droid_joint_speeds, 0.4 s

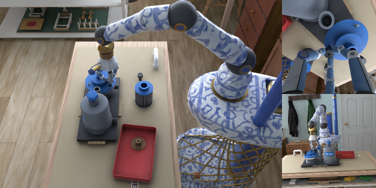R joints -21 44 -24 84 21 56 52, 593 57 956, 1 1 -100, 50 -87 0, 20, tips 0 -18 145, 18 6 145, -11 12 145. Torso joints 582. Base. Camera 268 817 1874, 14 -60 -78, -97 -23 0

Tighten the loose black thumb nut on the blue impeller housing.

[-0.01, 0.00, -0.01, 0.00, 0.00, 0.00, 0.02, 0.99, -0.003, -0.081, 0.050, 0.102, 0.032, 0.085, -0.066, 0.082, 0.078, 0.000, 0.000, 0.000, 0.000]
